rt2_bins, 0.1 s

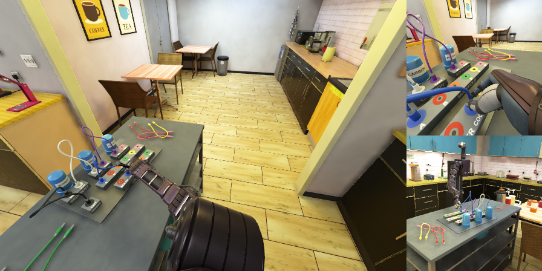R 544 -536 72, 69 10 -72, 14 -99 0, 0, tips 13 31 104, 15 45 106, 6 37 59, -8 34 53, -18 33 48. Base. Head -78 37. Camera 68 -89 685, 16 -78 -60, -98 -20 0

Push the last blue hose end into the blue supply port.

0 128 129 126 128 128 128 255 128 128 128 128 128 128 128 128 128 128 128 127 128 128 127 128 128 128 128 128
